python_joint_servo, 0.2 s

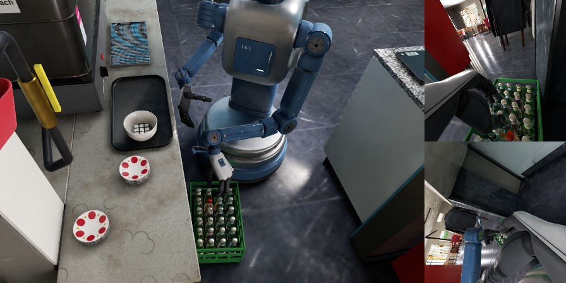R joints -61 1 22 128 112 -50 6, 260 -224 540, 38 92 7, 86 -32 -41, 136, tips 21 -16 175, 30 148 177, 6 149 178, -18 150 173, -40 147 146. L joints 7 0 -49 95 -40 -97 108, 581 -25 344, 28 -8 -96, -50 -86 -8, 42, tips 21 -35 177, 33 -98 178, 9 -98 178, -14 -57 94, -30 -56 85. Torso joints 90. Camera 1381 157 1726, -61 -16 -77, -32 95 5
right.servo_j([-1.058, 0.019, 0.381, 2.238, 1.960, -0.869, 0.099])
right.gripper.move(0.136)
right.move_thumb(0.021, -0.016, 0.175)
right.move_index(0.030, 0.148, 0.177)
right.move_middle(0.006, 0.149, 0.178)
right.move_ring(-0.018, 0.150, 0.173)
right.move_little(-0.040, 0.147, 0.146)
left.servo_j([0.119, -0.005, -0.852, 1.657, -0.691, -1.696, 1.878])
left.gripper.move(0.042)
left.move_thumb(0.021, -0.035, 0.177)
left.move_index(0.033, -0.098, 0.178)
left.move_middle(0.009, -0.098, 0.178)
left.move_ring(-0.014, -0.057, 0.094)
left.move_little(-0.030, -0.056, 0.085)
torso.move(0.090)

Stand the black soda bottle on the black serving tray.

right.servo_j([-1.058, 0.018, 0.380, 2.236, 1.961, -0.870, 0.097])
right.move_thumb(0.021, -0.015, 0.175)
left.servo_j([0.154, -0.028, -0.906, 1.487, -0.681, -1.674, 2.019])
left.move_index(0.033, -0.099, 0.178)
